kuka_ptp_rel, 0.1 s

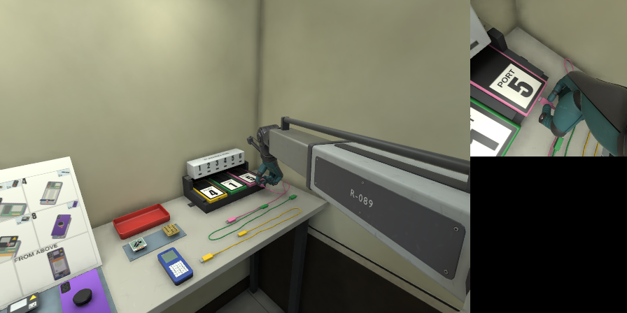R joints 11 84 230 -7 -72 69, 794 -143 798, 4 45 -89, 26 -87 -42, 0, tips 19 35 105, 19 57 104, 7 32 73, -8 29 66, -17 31 58. Torso joints 594. Base. Camera 54 288 1253, 86 -37 -36, -40 -92 -1

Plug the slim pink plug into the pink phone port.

PTP_REL {A1 0.00, A2 -0.02, A3 -0.3, A4 0.08, A5 0.19, A6 0.28}
GRIP(0.4)
SET_ring({ring_x 0.1, ring_y -0.2, ring_z -1.0})
